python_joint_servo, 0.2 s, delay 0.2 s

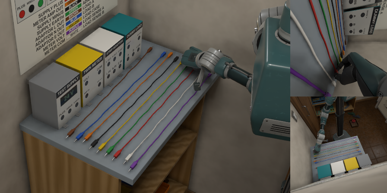R joints -22 17 39 94 -10 -38 -13, 271 -627 13, -21 -68 -70, 95 -32 2, 0, tips 15 36 124, 16 56 125, 7 44 69, -10 40 61, -21 39 55. Torso joints 860. Base. Camera 216 921 1104, 12 -76 -63, -98 -20 6
arm.servo_j([-0.381, 0.297, 0.674, 1.640, -0.182, -0.671, -0.229])
arm.gripper.move(0.000)
arm.move_thumb(0.015, 0.036, 0.124)
arm.move_index(0.016, 0.056, 0.125)
arm.move_middle(0.007, 0.044, 0.069)
arm.move_ring(-0.010, 0.040, 0.061)
arm.move_little(-0.021, 0.039, 0.055)
torso.move(0.860)
base.move(0.000, 0.000, 0.000)

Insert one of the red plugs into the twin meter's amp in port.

arm.servo_j([-0.432, 0.333, 0.684, 1.747, -0.102, -0.768, -0.251])
arm.move_thumb(0.017, 0.051, 0.119)
arm.move_index(0.019, 0.041, 0.119)
arm.move_middle(0.007, 0.044, 0.064)
arm.move_ring(-0.009, 0.041, 0.057)
arm.move_little(-0.021, 0.040, 0.052)
